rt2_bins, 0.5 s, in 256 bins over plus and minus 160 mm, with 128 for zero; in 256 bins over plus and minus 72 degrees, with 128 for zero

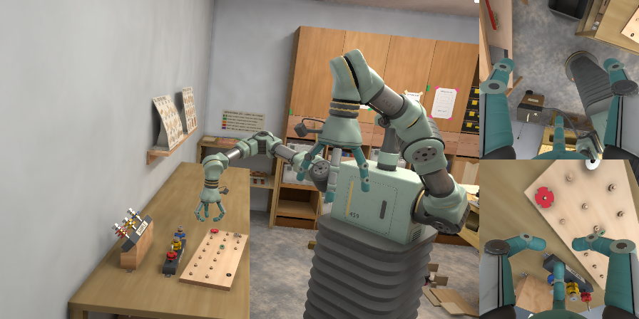R 272 -606 104, 0 0 -100, 48 88 0, 44, tips 0 -30 133, 26 15 132, -26 14 132. L 561 114 504, 0 0 -100, 0 -100 0, 142, tips 0 82 147, 71 -41 147, -71 -41 147. Base. Camera 1254 513 711, -69 -69 -22, -72 69 10

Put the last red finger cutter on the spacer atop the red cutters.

0 90 114 91 128 128 122 176 128 128 128 128 128 128 128 128 128 128 128 128 128 128 128 0 128 128 128 128 128 128 128 128 128 128 128 128
